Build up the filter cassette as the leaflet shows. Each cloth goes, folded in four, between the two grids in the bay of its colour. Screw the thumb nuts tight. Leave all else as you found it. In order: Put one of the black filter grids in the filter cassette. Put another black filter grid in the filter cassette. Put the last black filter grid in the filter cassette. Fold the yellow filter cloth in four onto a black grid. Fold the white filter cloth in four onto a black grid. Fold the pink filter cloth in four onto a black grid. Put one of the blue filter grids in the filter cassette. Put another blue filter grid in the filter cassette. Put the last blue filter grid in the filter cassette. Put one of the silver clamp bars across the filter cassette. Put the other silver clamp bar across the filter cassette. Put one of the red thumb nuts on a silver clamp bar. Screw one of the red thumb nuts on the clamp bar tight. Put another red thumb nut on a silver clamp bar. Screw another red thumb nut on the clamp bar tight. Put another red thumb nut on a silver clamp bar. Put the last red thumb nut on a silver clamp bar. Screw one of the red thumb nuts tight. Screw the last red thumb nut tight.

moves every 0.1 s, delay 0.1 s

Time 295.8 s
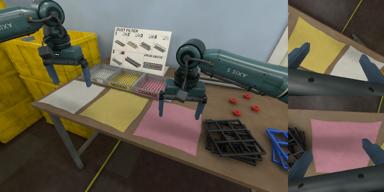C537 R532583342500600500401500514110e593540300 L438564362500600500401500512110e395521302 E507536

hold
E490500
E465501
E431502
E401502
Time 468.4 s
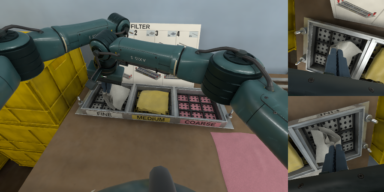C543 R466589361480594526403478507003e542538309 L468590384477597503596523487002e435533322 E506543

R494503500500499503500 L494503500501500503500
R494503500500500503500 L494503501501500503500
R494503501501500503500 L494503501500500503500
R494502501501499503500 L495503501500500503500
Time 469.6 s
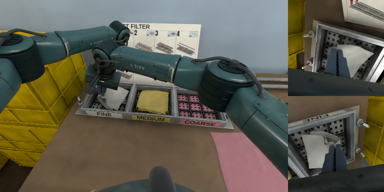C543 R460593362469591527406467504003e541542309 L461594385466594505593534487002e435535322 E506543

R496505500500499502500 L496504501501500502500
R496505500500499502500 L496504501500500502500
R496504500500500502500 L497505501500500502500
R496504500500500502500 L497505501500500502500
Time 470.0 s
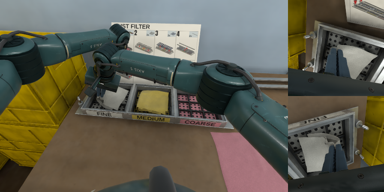C543 R458596362467590527407464504003e541544308 L460596385464593505592537487002e435535322 E506543

R496505500500499502500 L497505501501500502500
R496505500500499502500 L497505501501500502500
R496505500 L496505501500500502500
R496504500501500502500 L496505501500500502500
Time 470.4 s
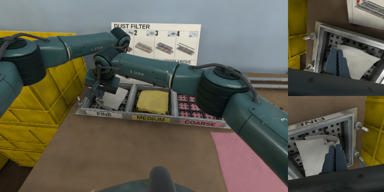C543 R457598362464590527407462503003e540546308 L458598385461592506591539488002e435536323 E506543

R496505500501499502500 L497505500
R497505500500499502500 L497505501501500502500
R496505500 L496504501
R496504500500500502500 L497505501500500501500
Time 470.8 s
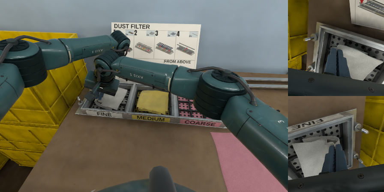C543 R455600363462588527408460502003e539547308 L457600386459591506590542488002e435537323 E506543

R496504500 L496505501500500501500
R497505500 L497505501
R496505500500500501500 L497504501500500501500
R496505500 L496505501
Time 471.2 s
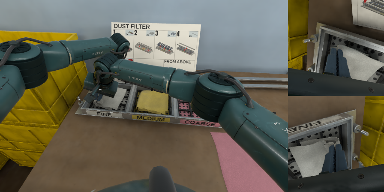C543 R454602363461588527409459502003e538549307 L455602386458590506590543488002e435539323 E506543

R497505500500499501500 L496505501501500501500
R497505499500499501500 L496505500501500501500
R496505499 L497505500
R496504500500500501500 L497505501500500501500
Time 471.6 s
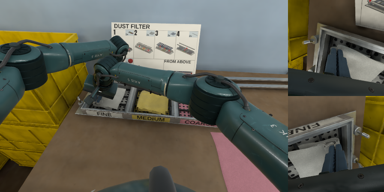C543 R452604363459587527409458501003e537550307 L454604386457590506589544488002e435540322 E506543

R496504500 L496505501
R497505500500500501500 L497504501500500501500
R497505500 L497504501
R497504500500499501500 L498504501
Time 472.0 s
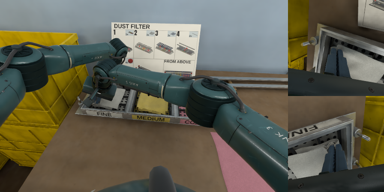C543 R451606363459587527410457501003e535551306 L452606386456589506589545488002e435541322 E506543

R497503500 L498503501501500501500
L499502501
hold
hold
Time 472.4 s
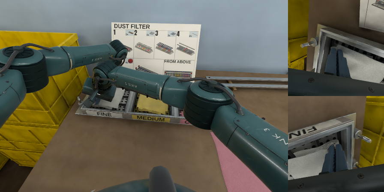C543 R450607363458587527410456501003e535552306 L452607386455589507588546489002e435541322 E506543

L500500500
hold
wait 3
R500500500500500500510 L500500501500500500510
R500500500500500500505 L500500501500500500506
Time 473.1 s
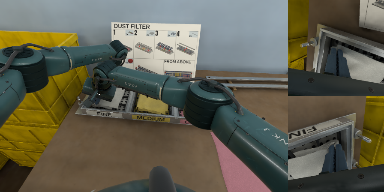C543 R450607363458587527410456501003e534552306 L452607386455589507588546488004e435541322 E506543

R500500500500500500509 L500500500500500500505
hold
R500499500500500500505 L499499500500500500507
R498496501500500501500 L498496500
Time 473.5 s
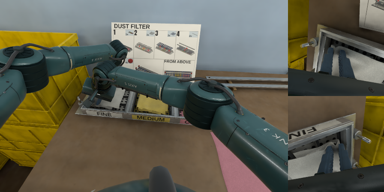C543 R450607363458587527410456501017e534552306 L452607386455589507588546489018e435541322 E506543

R496493501 L496493500500500501500
R496490501500500502500 L496491500500500502500
R497489500500500502505 L496490500500500502504
R499490501 L498489501
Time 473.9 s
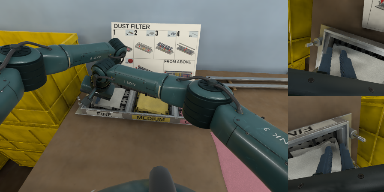C543 R449603363456586527411454501022e534550306 L450604386453588507587547488022e434539322 E506543

R499490500 L499489501
R500489500 L500489500
R501489499500500499503 L501490500500500499503
R502490499 L502490500
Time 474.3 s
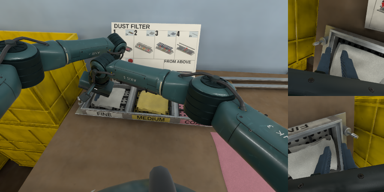C543 R448599363456585527411454501026e535548306 L450599387453588507587547489025e433537322 E506543

R502491499500500499500 L503490500
R504491499500500498500 L504490501499500499500
R504490498500500498503 L505490501499500498504
R505490498 L505490501
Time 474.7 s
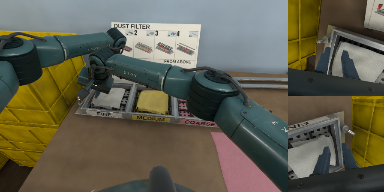C543 R450595363458586527410456501029e536545307 L451595387455589506588546488029e434535322 E506543

R505491498500501499500 L505491500500500499500
R505492499 L506492500500500499500
R504494498499500499500 L505494500
R504496499 L504496501500500499500
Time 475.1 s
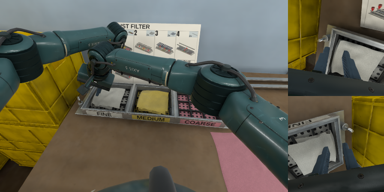C543 R451591362459587528410457501029e538544308 L453592387456590506589544488029e435534322 E506543

R503497500 L502497500
R501498500 L501498500
hold
hold
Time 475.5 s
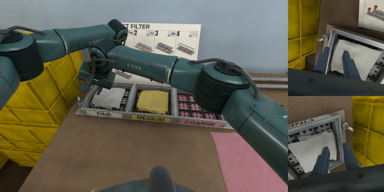C543 R453590362459587527410457502029e539543308 L454590387457590506589544488029e435533322 E506543

hold
B500497500
B500491500
B500483500
B500476500
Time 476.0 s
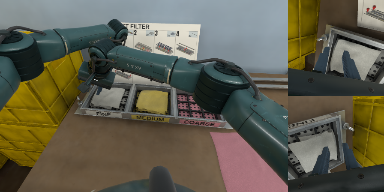C543 R453590362459587527409458502029e539543308 L455591387457590506589543488029e436533322 E506543

R501500500 B500471500
B500468500
B500466500
B500467500
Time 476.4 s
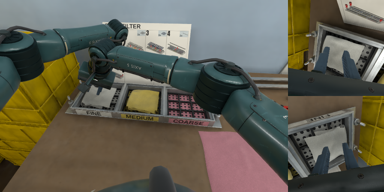C543 R453590362459587527410457502029e541543308 L454591387457590506589544488029e437533322 E506543

B500469500
B501473500
B501478500
B500484500
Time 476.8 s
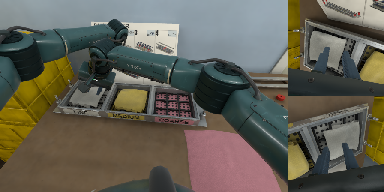C543 R452590362459587527410457502029e540543308 L454590387457590506589544488029e436533322 E506543

B500492500
hold
hold
hold
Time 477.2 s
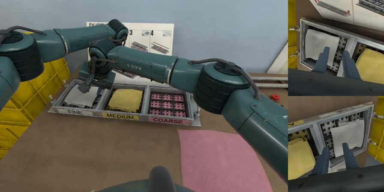C543 R453590362459587527410457502029e539543308 L454591387457590506589544488029e435533322 E506543

hold
hold
hold
R503499498499501499500 L501499499500501499500
R508499495498502498500 L502498497499502498500
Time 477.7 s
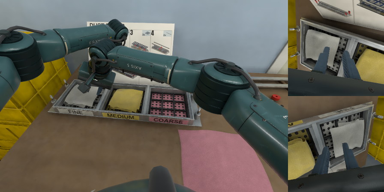C543 R453590361460588526409458502029e539543308 L455591387457590506589543488029e435533322 E506543

R516498490497503497500 L505497494498504496500
R524497485496505496503 L507496492498506494503
R532496481494507494500 L510495488498508492500
R537496477493508493500 L513494485497509490500
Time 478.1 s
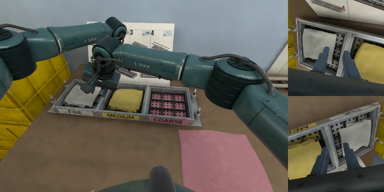C543 R462589355467591524408463511032e548540310 L457589383465593507591535479032e429531321 E506543

R541496475492509492500 L516494483496510489500
R544496474491509491500 L517494481496510489500
R544496474491509491500 L518495480496510489500
R544497475491509491500 L519496480496510489500
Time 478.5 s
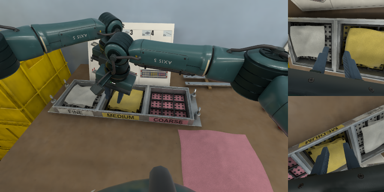C543 R480587344480597517407476527032e561536311 L465587376481598506591519464032e422531319 E506543

R544497475491510492500 L520498479495511489500
R545498476491510492500 L521498478495511489503
R545498477491509491500 L521499477496511491500
R545499478491509491503 L521500477497512493500
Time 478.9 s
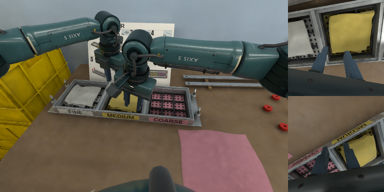C543 R498586334493600507409491541032e574533309 L473586367497600501586504449035e417532318 E506543

R545500479493511493500 L522500476498514496500
R546500480495513496500 L524501475499514499500
R546500481497514498500 L527502473500515500500
R547501482499515499500 L528502472500515500500
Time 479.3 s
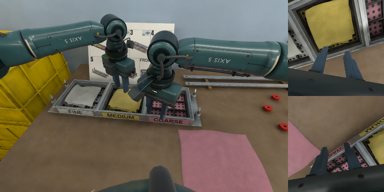C543 R517586325500600500418499557035e589533304 L483586356500600500574500432035e418533318 E506543

R547502483500516499500 L529502471500515500500
R549503483499516500500 L531503470500515500503
R549504484499515500500 L531504470500515500500
R549504484499515500503 L532505470500515500500
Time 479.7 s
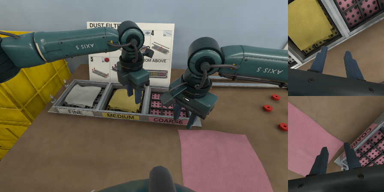C543 R537587318500600500433499574035e608534293 L496587343500600500557500418038e425533320 E506543

R548504485500516499500 L532505470499515500500
R548504485500516499500e536501460 L532505469499515500500
R547505485499515500500e533500457 L531505469500515500500
R545506485499515500500 L530506470500515500500
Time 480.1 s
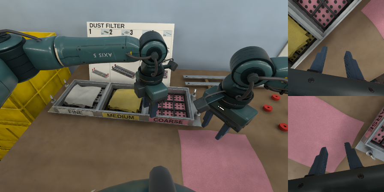C543 R557589311499600500452500587038e623535276 L510590330500600500538500407038e435534322 E506543

R543507485500515499500 L528507471500515500500
R542507485500515499500 L527507470500515499500
R539507485500515499500 L527509469500514499500
R537509485500516500500 L527511469500513500500
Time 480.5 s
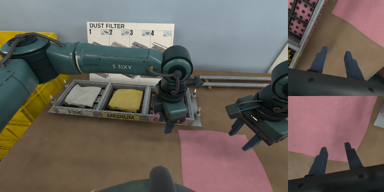C543 R573592306500600500469500595038e631537262 L520592319500600500519500402038e444535323 E506543

R535512485499517500500 L527515469500513500500
R534515484499517500500 L525518469500513500500
R529520484500517499500 L521522472499513500500
R523524485500517499500 L518523478499512499500
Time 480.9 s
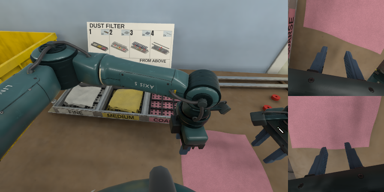C543 R587597299500600500493500600038e635538244 L531599306500600500500500400038e456539322 E506543

R513525490500512500500 L512523486500507499500
R506524495500507500500 L507521492500503500500
R501518498 L503516496500501500500
R500512499 L501511498
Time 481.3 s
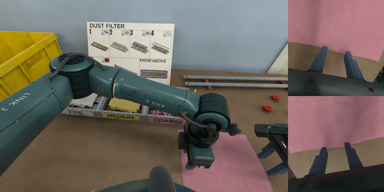C543 R592608295500600500509500600038e636540236 L535609300500600500490500400038e464545320 E506543

R500506499
R500502500
hold
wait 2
R500500500500501500503 L500501500500500500503
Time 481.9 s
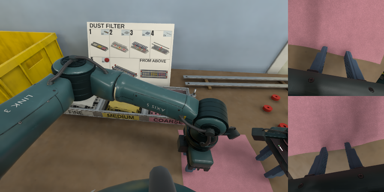C543 R592610295500600500509500600038e636540236 L535610300500600500490500400038e464545320 E506543

R500502500 L500503500
R499504500500500500500 L501505500
R499506499 L501506500
R500506499 L501506500
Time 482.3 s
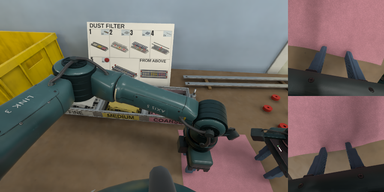C543 R592611295500600500509500600041e636540236 L536612300500600500490500400041e464546320 E506543

R500506499 L500506500
R499504500 L500505500
R499502500
hold
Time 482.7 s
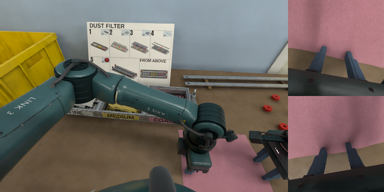C543 R592613294500600500509500600041e636541237 L536614300500600500490500400041e464547320 E506543

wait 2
R500501500 L500501500
R500502500 L500502500
R500503500 L500503500
R500503500 L500503500
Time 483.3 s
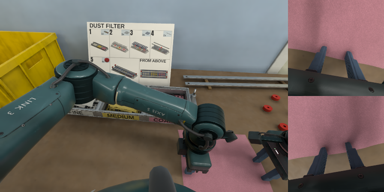C543 R592614294500600500509500600041e636541237 L536615300500600500490500400041e464548320 E506543

R500503500 L500503500
R500503500 L500503500
hold
R500503500
hold
R500503500500500500496 L500503500500500500496
hold
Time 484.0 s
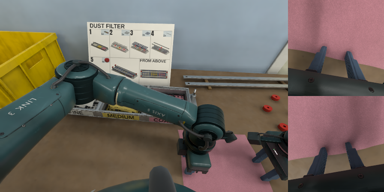C543 R592614295500600500509500600041e636541237 L536615300500600500490500400041e464548320 E506543

hold
hold
R501503500500500501495 L500503500499500500495
L500502500
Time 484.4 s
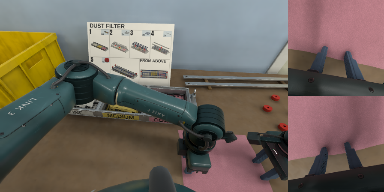C543 R592614295500600500509500600033e636541237 L536615300500600500490500400034e464548320 E506543

R501502500500500500495 L500502500500500500495
L500503500
R500503500
hold
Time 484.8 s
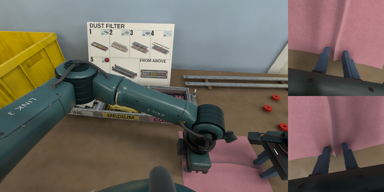C543 R592614295500600500509500600028e636541237 L536615300500600500490500400028e464548320 E506543

R500503500500500500495 L500503500500500500495
hold
hold
hold
R500502500500500500496 L500502500499500501496
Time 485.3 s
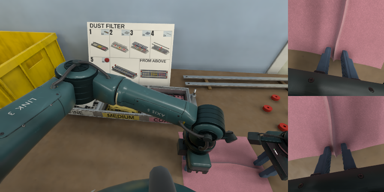C543 R592614295500600500509500600023e636541237 L536615300501600501490501400023e464548320 E506543

hold
R500503500500500500494 L500503500500500500494
hold
hold
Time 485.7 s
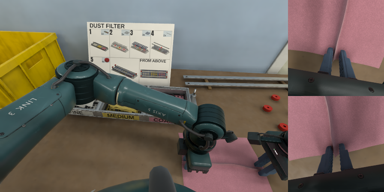C543 R592614295500600500509500600014e636541237 L536615300500600500490500400014e464548320 E506543

hold
R500503500500500501495 L499503500500500500496
hold
L500503500499500500497
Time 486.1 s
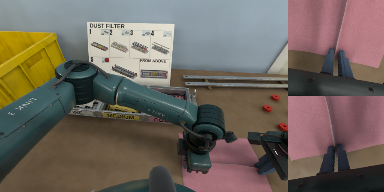C543 R592614295500600500509500600008e636541237 L536615300501600501490501400010e464548320 E506543

hold
R501503500499500500497 L499503500500500501497
hold
R501502500500500500500
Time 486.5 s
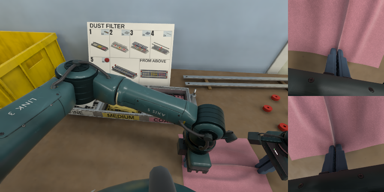C543 R592614295500600500509500600003e636541237 L536615300500600500490500400002e464548320 E506543

L500503500
R500503500
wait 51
R500501500 L500501500
R500499500 L500499500
R500495500 L500495500
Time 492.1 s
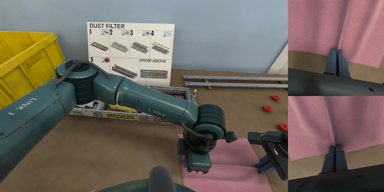C543 R592614294500600500509500600003e636541237 L536615300500600500490500400002e465548320 E506543

R500490500 L500490500
R500485500500501500500 L500485500
R500482500 L500483500499501500500
R500481500 L499481500
